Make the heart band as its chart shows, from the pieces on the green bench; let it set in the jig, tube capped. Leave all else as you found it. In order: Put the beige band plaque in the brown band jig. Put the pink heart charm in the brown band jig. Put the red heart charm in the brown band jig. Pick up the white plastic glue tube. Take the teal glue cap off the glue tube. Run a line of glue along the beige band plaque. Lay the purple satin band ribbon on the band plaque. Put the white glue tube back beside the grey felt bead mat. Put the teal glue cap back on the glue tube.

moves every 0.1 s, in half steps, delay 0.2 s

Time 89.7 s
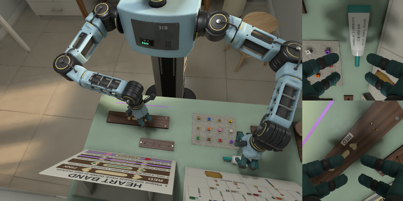C560 R470702341500600500557500418023t519480609i519519609m481517609r481484609e401645376 L569699295486599502485500401040t519528612i519472613m481472613r481529613e609641364

hold
hold
L497496503
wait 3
Lt500501501
Lt500505506i500495506m500495506r500505505
Lt500517515i500483515m500483515r500517515
Lt500529517i500471517m500471517r500529517
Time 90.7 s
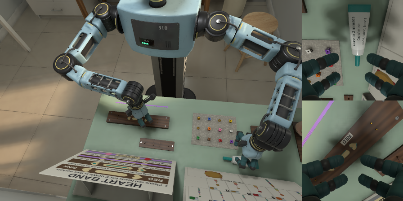C560 R469702340500600500557500418023t519480609i519519609m481517609r481484609e401645376 L569699295486599502485500401041t519529613i519472613m481471613r481529613e609641364

Lt500527511i500472512m500472512r500527512
Lt500519504i500482506m500483506r500517506
Lt500509500i500488501m500488501r500512501
hold
hold
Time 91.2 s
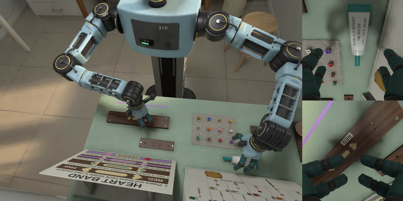C560 R469702340500600500557500418023t519480609i519519609m481517609r481484609e401645376 L569699295486599502485500401108t519564631i519439632m481439632r481561632e609641364

hold
Rt500495507i500505507m500505507r500494507
Rt500482518i500519519m500520519r500479519
Rt500467521i500536522m500538522r500462522
Rt500463514i500537515m500539515r500461515
Ri500529505m500531505r500469505
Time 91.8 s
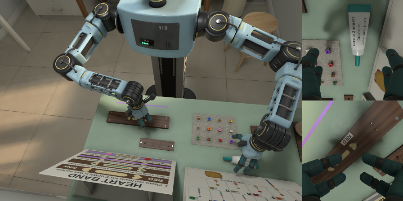C560 R469702340500600500557500418036t519473618i519525617m481523617r481477617e401645376 L569699295486599502485500401111t519566631i519434631m481433631r481567631e609641364

Rt500489500i500516500m500517499
Rt500495499
hold
Rm500501500 L499496502t500494500i500506500m500506500r500494500
L497482500t500488500i500512500m500512500r500488500
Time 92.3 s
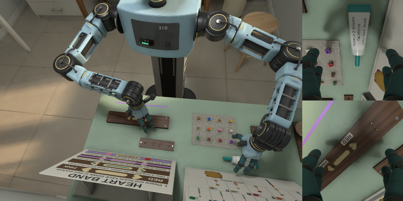C560 R469702340500600500557500418112t519435631i519566631m481566631r481434632e401645376 L569699295486599502485500401111t519566631i519434631m481433631r481567631e609641364

L497472495t500488500i500511500m500512500r500489500
L496486489t500488500i500511500m500511500r500489500
L496510486t500488500i500511500m500511500r500489500
L496526489t500488500i500511500m500511500r500489500
L498530493t500489500i500510500m500511500r500489500
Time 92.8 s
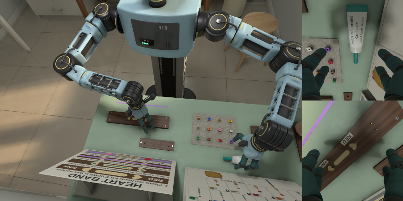C560 R469702341500600500557500418112t519434631i519566631m481566631r481434631e401645376 L569696294486599502485500401085t519550631i519448632m481448631r481553632e609641363

L498522499t500488500i500510500m500511500r500489500
Lt500495500i500511500m500511500r500489500
Lt500495500i500510500m500505500r500491500
Li500501499m500501499r500499499
Li500503500m500504500r500497500
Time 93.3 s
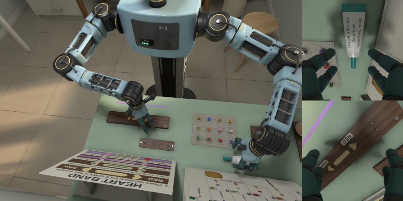C560 R470702340500600500557500418112t519434631i519566631m481566631r481434631e401645376 L569701293486599503485500401056t519534631i519462632m481462632r481538632e607642362

Li500502500m500503500r500498500
R493494502t500512500i500488500m500488500r500512500 L502508501t500498500i500502500m500502500r500498500
R485486503 L506524499t500500499i500501500m500502500r500499500
R475474506t500511499i500489499m500490499r500510499 L510540498t500501500r500499500
R464464507500504497500t500511499i500490499m500490499r500509499 L511548499500502500500t500501500i500501500
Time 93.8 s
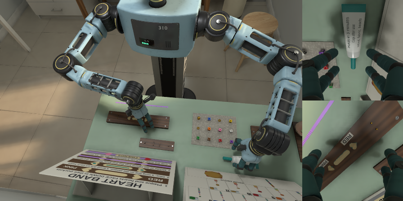C560 R469702341500600500557500418103t519441632i519560632m481560632r481440632e401645376 L569702293486599502485500401047t519531631i519467631m481467631r481533631e607642362

R458452507499516494500t500512500i500489500m500489500r500510500 L508548499
R451444507499536489500t500513500i500488500m500488500r500511500 L506540499
R448440507500556484500t500513500i500488500m500488500r500511500 L502528501498500499500t500495500i500505500m500505500r500495500
R451442507502568481500t500512500i500488500m500489500r500511500
R461454504504560483500t500512500i500488500m500488500r500511500 Lt500495500i500506500m500505500r500495500
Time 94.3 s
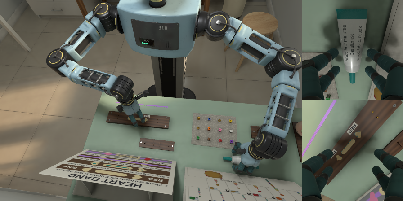C560 R463695341503600499551498414071t519458631i519545631m481546631r481454632e395642380 L571710292486599503484501401048t519532631i519468631m481468631r481532631e606645361

R478472502503540490500t500512500i500488500m500488500r500511500 Lt500495500i500506500m500506500r500494500
Rt500511500i500488500m500488500r500512500 Lt500495500i500506500m500506500r500494500
R496496502t500505500i500488500m500488500r500512500 Lt500495500i500506500m500506500r500494500
Rt500503500i500495500m500494500r500508500 Lt500501500i500501500m500506500r500494500
Ri500495499m500494499r500506499 Lt500501500m500506500r500494500
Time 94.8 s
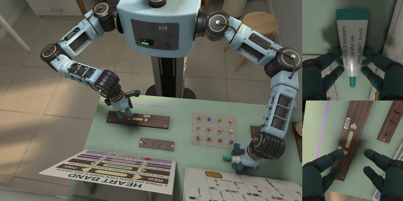C560 R456687342512599498518496402032t519478631i519526631m481527631r481471632e388641387 L571712292486599502484500401033t519524631i519475632m481477631r481524631e606645361

R497498503500504497500t500502500i500497499r500504499 Lt500497499i500505498m500503499r500497499
R490486502502522491500t500500501i500499500m500499500r500502500 L500492503t500493498i500510497m500508497r500492497
R483474502504546485500t500503499i500495499m500495499r500506499 L499482502t500490498i500515496m500513495r500487495
R476466501508564481500t500501500i500501500m500500501r500501500e471488533 L491466505499500502500t500490498i500515496m500514495r500485495
R474464500510572478500t500499500i500500501 L477454512497498503500
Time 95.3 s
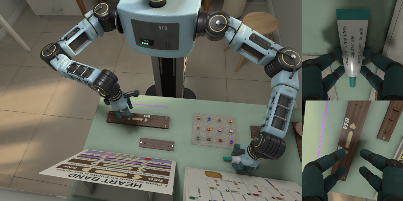C560 R456686342514599498511496401024t519480631i519520631m481520631r481479631e387641387 L571712292486599502484500401031t519524631i519476631m481479631r481521631e606645361

R476466501513574477500t500499500m500501500 L452448525494496508500
R480468502514572476500 L426446535490494515500i500515495
R482472501517572475500 L404448546487492520500
R484474500520572475500 L389454552486492524500
R486476499523572475500 L380460557486492527500
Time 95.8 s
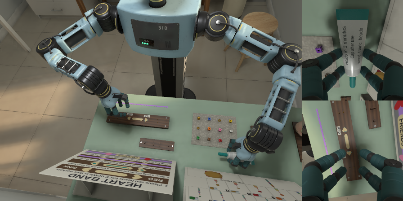C560 R452679341527596496463506407023t519481631i519520632m481519631r481480631e381639394 L563703295481598498486495401030t519523631i519476631m481480631r481521631e609643363

R488476498524572473500 L375466556485492529500
R491478498526570474500 L374470558485492529500
R491480498527568473500 L374474558487490528500
R494482498528568474500 L373476559487492528500
R497484497531568474500 L371480558487492528500
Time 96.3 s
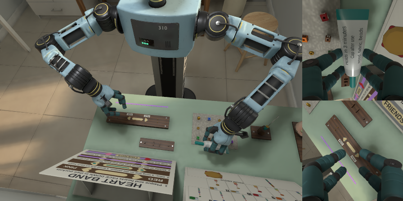C560 R450674341541591494427529439023t519481631i519520632m481519631r481480631e378640400 L539696305466593486494483402030t519523631i519477631m481480631r481521631e612640368

R498486496534566473500 L371482558486492530500
R500488497535564472500e491500521 L371484558486492530500
R503492497538562472500e491500521 L368486559486492530500
R505494497539562470500e492502519 L368486559487494528500
R509498495541560471500 L368488556487494528500e445562456
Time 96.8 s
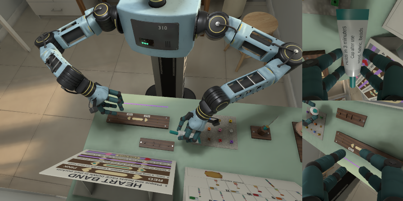C560 R449671340554584491416553486023t519481631i519520632m481519631r481480631e376640405 L513692316450583475504474404030t519523631i519477631m481480631r481521631e609644365

R514502496543560473500 L369492554487494528500e435570456
R521508493545558472500 L371494553486492530500e424578460
R526514493543554473500 L373498550487492528500e415586468
R531520494532538479500 L387500542490494525500e419578476
R532524495518522487500 L407504533492496519500
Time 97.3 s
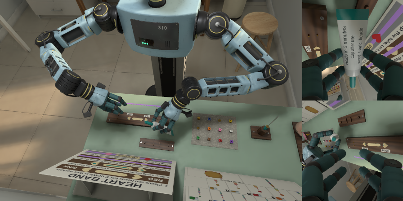C560 R452671338566575490433564537023t519481631i519520632m481519631r481480631e375641408 L487691326438570466514467407030t519523631i519477631m481480631r481521631e598656357

R528524497 L438504522494498513500
R525520497
hold
R510506500
hold
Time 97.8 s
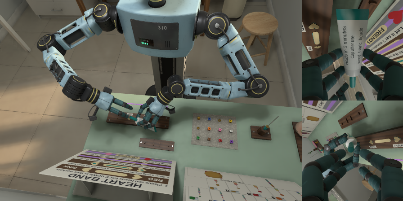C560 R458676337570570489444564552023t519481631i519520632m481519631r481480631e376644406 L472691331431562461520465409030t519523631i519477631m481480631r481521631e586668354

hold
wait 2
Lt500490497i500515496
R503498503 L503500503
L504500501
hold
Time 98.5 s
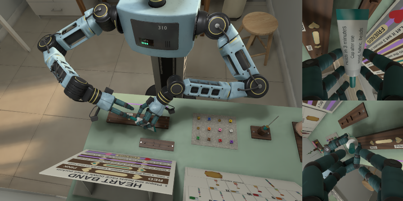C560 R458676337570570489444564552023t519481631i519520632m481519631r481480631e376644406 L472691331431561461520465409030t519523631i519476631m481480631r481521631e585668354

hold
hold
R510504500507508501500
R520510501514512498500
R528518500514512498500
R531520499
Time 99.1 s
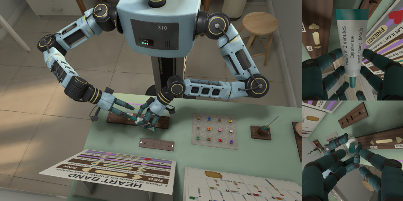C560 R459676337570570489444564553023t519481631i519520632m481519631r481480631e376644405 L472691331431561461520465409030t519523631i519476631m481480631r481521631e586668354

R527520498
R523518500t500504500i500494499m500496500r500505500
R514512501
Rt500504500i500494499m500496500
Rt500504500i500495500m500496500r500505500
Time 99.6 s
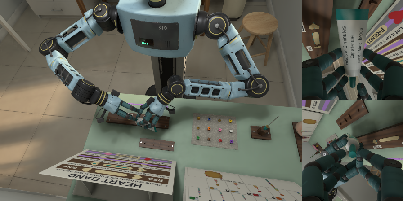C560 R464680336570571490447561560021t519482631i519519631m481519631r481481631e378646402 L472691331431561461520465409030t519523631i519476631m481480631r481521631e586668354

Rt500504500i500496500m500496500
Rt500504500i500496500m500496500r500505500
Rt500499500i500501500m500496500r500505500
Rm500496500r500505500
Rm500496500r500505500
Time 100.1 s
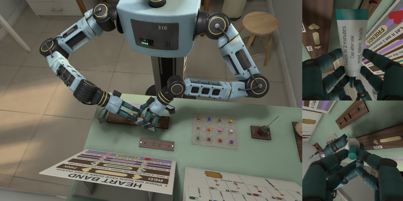C560 R465681336570571490448561560010t519487631i519513631m481512631r481488631e379647402 L472691331431561461520465409030t519523631i519476631m481480631r481521631e586668354

Rm500496500r500505500
Rm500496500
Rt500503499i500495498m500497498r500504498
Rt500509496i500485494m500487493r500513493
Rt500502500i500500501m500496500r500502500
Rt500504498i500492497m500491496r500509496
Rt500511496i500483492m500482491r500519490
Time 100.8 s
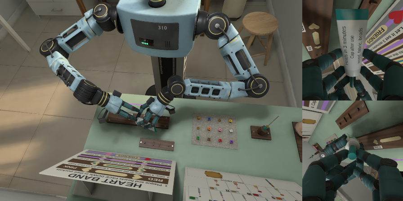C560 R465681336570571490448561560008t519487630i519512631m481507631r481495631e379647402 L472691331431561461520465409030t519523631i519476631m481480631r481521631e586668354

R499500502497498500500t500515493i500475486m500476485r500526484
R497502503482482503500
R495504506461460507500t500514493m500476485
R491508505437436511500i500477488
R488512506420418513500e497508510 Lm500513496r500487496
R485514503409408514500e497508510
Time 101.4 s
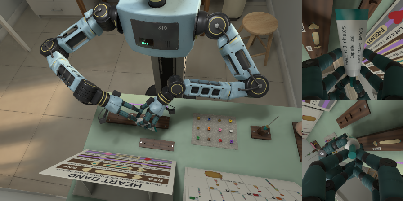C560 R465681337570571490442564550005t518489630i519510630m481506631r481496631e378647402 L472691331431561461520465409030t519523631i519476631m481480631r481521631e586668354

R484512500410408513500
R488508498431432509500t500506498i500486492m500475486 Lm500508497
hold
Rt500496504i500502503m500498500r500500501
Rt500497504i500501503m500498500r500500501
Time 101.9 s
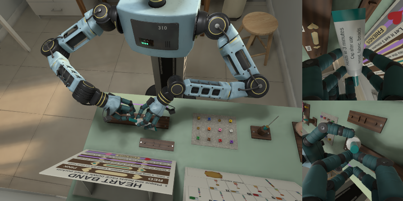C560 R462684337570571490429566474000t518495627i519504628m481506631r481496631e378649404 L472691331431561461521465409031t519523631i519476631m481482631r481524632e586668354

R501498498t500499503i500499502r500501500
Rt500503501i500499501
Rt500489500i500516500m500512499r500487499
Rt500485499i500524499m500516499r500483498
Ri500525499r500485499
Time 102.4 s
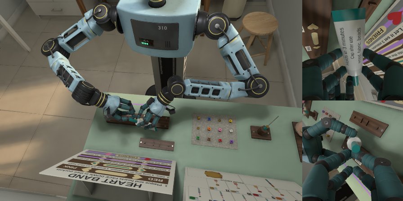C560 R462684337570571489431563465000t518492632i519505631m481507632r481494632e378649405 L473691331432561461521465409030t519523631i519476631m481482631r481524632e586668354

Ri500519498 Li500516495r500483494
Ri500503500
Ri500495501
R503498503511510499500i500493501m500501500 Lm500511497r500486495
R505494504528528497500
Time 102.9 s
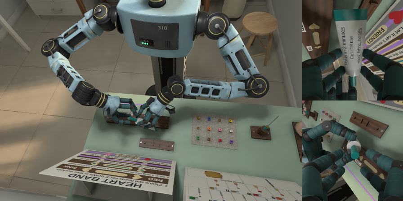C560 R462684337570571489431563465037t518477631i519530630m481523631r481477631e378649404 L472691331431561461520465409030t519523631i519476632m481480631r481521631e586668354

R510490503550552492500
R513486503570572489500
R516486500585586486500
R515484497592594487500
R512486494578582489500
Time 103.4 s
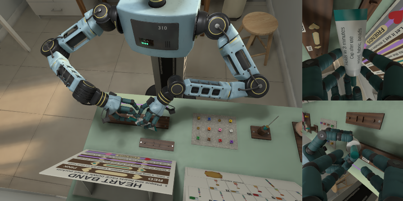C560 R463683337570571489429571504031t518477631i519524631m481523631r481477631e378648404 L472691331431561461520465409030t519523631i519476632m481480631r481521631e586668354

R507492498552554493500
hold
hold
R502498501
hold
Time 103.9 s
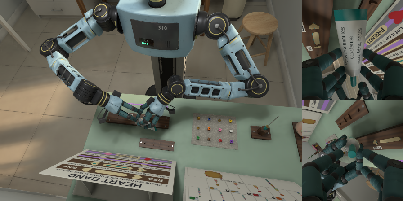C560 R465681336570571489447561560031t518477631i519524631m481523631r481477631e379647402 L472691331431561461520465409030t519523631i519476632m481480631r481521631e586668354

hold
R501498498508502496500t500504500i500496500m500496500r500504500
R499498494516502493500t500503499i500494498m500494498r500507498
Rt500503500i500496500m500497500r500503500
Rt500505499i500493498m500492498r500508498
R500500500504502498500t500501501i500500501m500500501r500499501
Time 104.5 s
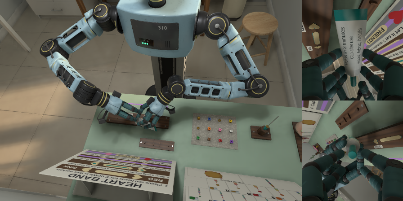C560 R465681336571570491449559563026t518479631i519521630m481520631r481480631e379647401 L472691331431561461520465409030t519523631i519476632m481480631r481521631e586668354

Rt500504499i500494498m500494498r500507498
Rt500498501i500502501m500503501r500497501
R502498501t500503501i500498501m500498501r500503501
Rt500503501r500502501
Rt500505500i500497501m500497501r500504500
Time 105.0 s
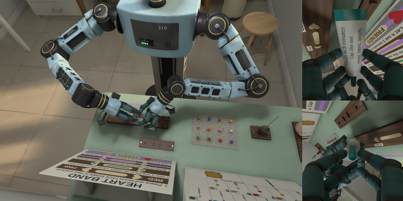C560 R465681335572569494451557566018t518482631i519516630m481516630r481484630e380647400 L472691331431561461520465409030t519523631i519476632m481480631r481521631e586668354

Rt500506500i500496500m500496500r500505500
Rt500505500i500496500m500495500r500505500
Ri500500501m500495500r500504500
Rt500500499i500501500m500495500r500505500
Ri500500499m500495500r500505500
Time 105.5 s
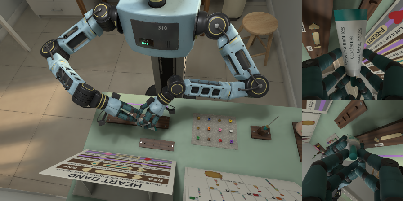C560 R465681335572569494451557566010t518489632i519514631m481511631r481490631e380647400 L472691331431561461520465409030t519523631i519476632m481480631r481521631e586668354

Rm500495500
Rt500504499i500493498m500496498r500504498
Rt500509497i500487496m500490495r500509495
Ri500487495m500490494r500510494
Rt500508497m500490495r500510495
Ri500487495m500490495r500510495
Rt500509497m500489495r500511495
Ri500486494
Rt500509496m500488494r500512494
Ri500485494
Rt501510496r500513494
R500500503494494501500i500484493m500487493r500513493
R497502503483484502500t500510496i500483493m500486493r500514493e499496502
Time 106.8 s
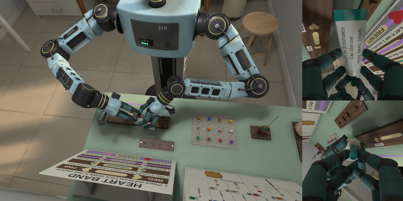C560 R465681335572569494451557566007t518490631i519513631m481506630r481495630e380647400 L472691331431561461520465409030t519523631i519476632m481480631r481521631e586668354

R496504505472472503500t500510495
R495506506462464503500t500511495i500482492m500485492r500515492
R495506506458460505500
R493506505455458505500
R495504503462464503500t500512495i500481491m500484491r500516491
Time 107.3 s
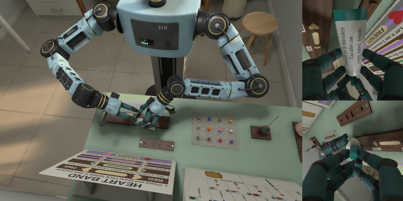C560 R464681336572569494441565548006t519490631i519513631m481506630r481495630e379647400 L472691331431561461520465409030t519523631i519476632m481480631r481521631e586668354

R497504503476476501500t500513494i500479490m500483490r500517490
Rt500514493i500477488m500480488r500520488
Rt500516492i500475487m500478487r500522487
hold
hold
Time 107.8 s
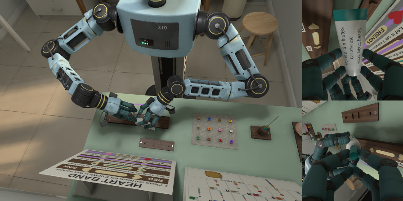C560 R464682336572569494434571522006t519491630i519513631m481506630r481495630e379649402 L472691331431561461520465409030t519523631i519476632m481480631r481522631e586668354

R497502503480482502500
R493506502459462503500
R490508502439442505500
R489510501434436506500
R493508499448450504500
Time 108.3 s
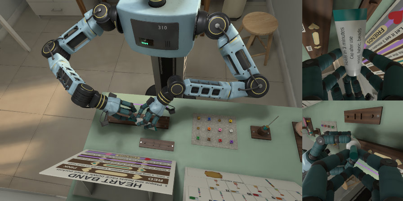C560 R463683336572569494431572505006t519491630i519513631m481506630r481495630e379649402 L472691331431561461520465409030t519523631i519476632m481480631r481522631e586668354

R496504499469470503500
hold
hold
hold
hold
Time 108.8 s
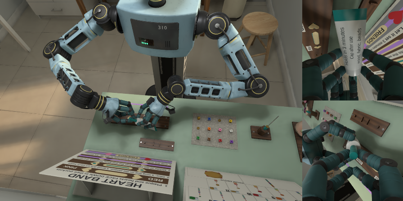C560 R461684336572569494433567467006t519491630i519513631m481506630r481495630e379651403 L472691331431561461520465409030t519523631i519476632m481481631r481522631e586668354

R496504499469470501500t500512495i501480491m500483491r500517491 L502500501508508499500t500492498i500515495m500508498r500488496
R491508495436440503500t500509496i501484493m500487493r500513493 L502500501516516500500t500493498i500513496m500507498r500489497
R489512488412416504500t500507497i501487494m500490495r500510495 L501498498521520499500t500494498i500511496m500506498r500490497
R488510486401408505500t500506497i501489495m500492496r500508496e507516498 L501498498522522498500t500495499i500511497m500505499r500491498
R491508482398404505500t500505498i501490496m500493497r500506497e509514492 L501498498524524499500i500510497m500504499r500492498
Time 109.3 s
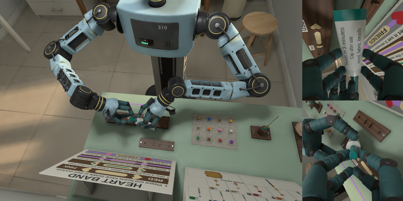C560 R461685336572569494441557443006t519490631i519513631m481506630r481495630e379652403 L472691331430563467516470406031t519523631i519476632m481481631r481522631e586667354

R493504479398402505500i501492497m500494498r500505498 L501498498524524499500t500495499i500509498
R496502479397402507500t500504499i501493498m500495498 L503496497524524499500t500495499m500503499r500492498
R500498477397402507500i502493498m500496498r500504498 L501496496524524499500
R502496478397402507500i502494498 L500498497524524499500t500496499r500493498
R505492478398402505500i502494497 L500498497524524499500i500508498
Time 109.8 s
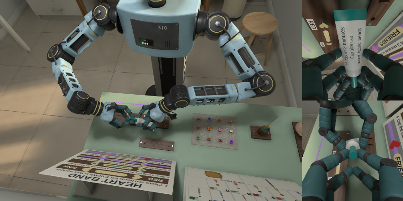C560 R459687331574568495497496400008t519489631i519513631m481507630r481494630e381655402 L472691331427568490501486401031t519524631i519476631m481480631r481522631e588662351

R508490481398402505500i502494498 L500498497524524499500
R513488484398402505500t500504499i502494498m500496499r500504499 L500498497524524499500
R514484488397402504500i502494498e518504478 L500498497524524499500
R516482493397402504500i502494498m500497499r500503499 L500498500524524499500
R517480495395402506500i502494498 L500498497524522499500
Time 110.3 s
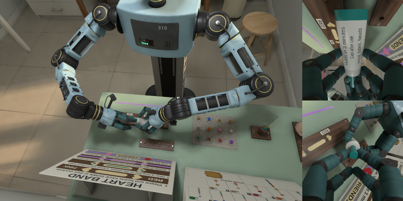C560 R460685327574567497555437445008t519489631i519513631m481507630r481494630e385659397 L472691330428568514484503401032t519523631i519475631m481479631r481522631e585660348

R517482501397402507500i502494497 L500498497525522497500m500505499
R516482505397402507500i502494497 L500498497524522499500
R517482511398402505500i502494498 L498498499524524499500
R514484514398402505500i502494498 L498500499524524499500
R513486518398402505500i502494498 L498498499524524499500
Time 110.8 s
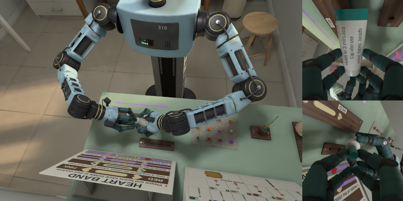C560 R463682326573569498564434540008t519490631i519514631m481507631r481494631e388660394 L472691330433565536469520407031t519523631i519475631m481479631r481522631e578661345

R511488522398402505500i502494498e498504506 L498498499524522499500
R508492525398402505500i502494498e494504511 L498498499524522499500
R504496527398402505500i502494498e492506514 L500500500524522499500
R501498524403408506500i502494498e492508517 L500500500521522499500
R499498517428432504500i502494498 L500498500516516500500
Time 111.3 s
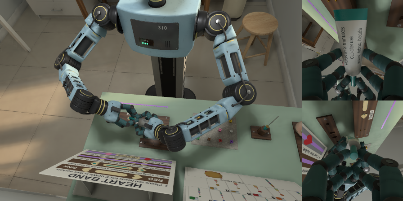C560 R465679330571570498514489598008t519490631i519514631m481507631r481494631e389661395 L472691330441557557454535418032t519523631i519475631m481480631r481522631e569662342

R496494512i502494498
R488488506487486500500i502494498
R479478504500500500500i502494498
R465464502508508499500i502493498
R458456502511510499500i502494498
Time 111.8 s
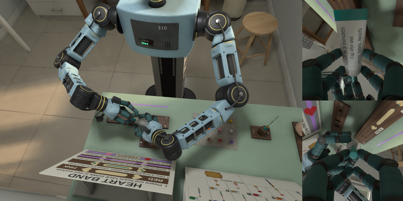C560 R464678333571570497479526594008t519490631i519514631m481507631r481494631e387662397 L472691330447552567448542426032t519524631i519475631m481480631r481522631e562662341

R466464501508508499500i503494498
Ri503494498
Ri503494498
Ri503494498
R500498503i503494498
